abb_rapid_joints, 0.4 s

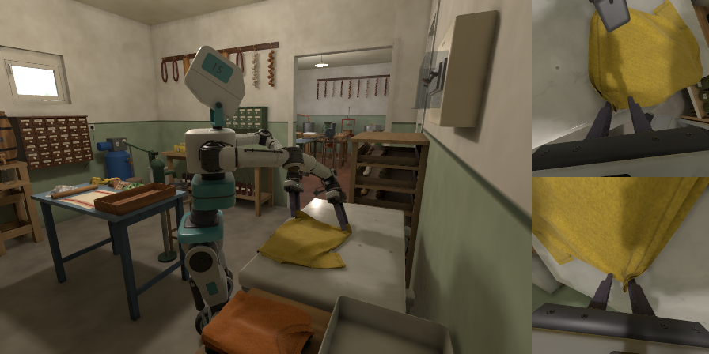R joints 89 0 -125 44 -96 86 -92, 612 -223 882, 9 -59 -80, 69 62 -38, 36. L joints 95 22 -117 95 -69 40 15, 438 -29 883, -5 -47 -88, -69 -62 38, 36. Torso joints 400. Base. Camera 74 -1224 1388, 17 96 -24, 98 -18 -1
T_ROB_R: MoveAbsJ [88.7,0.4,-125.1,44.0,-95.5,86.2,-92.0], vmax, fine, tool0;
T_ROB_R: g_MoveTo 35.9;
T_ROB_L: MoveAbsJ [94.8,22.3,-117.2,94.7,-68.7,40.0,14.8], vmax, fine, tool0;
T_ROB_L: g_MoveTo 35.6;
Set_torso [399.6];
Set_base [0.0,0.0,0.0];

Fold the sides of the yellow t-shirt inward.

T_ROB_R: MoveAbsJ [88.8,0.4,-125.0,43.9,-95.5,86.0,-91.9], vmax, fine, tool0;
T_ROB_L: MoveAbsJ [94.7,22.5,-117.0,94.5,-68.5,40.2,14.3], vmax, fine, tool0;
Set_base [0.2,0.0,0.0];
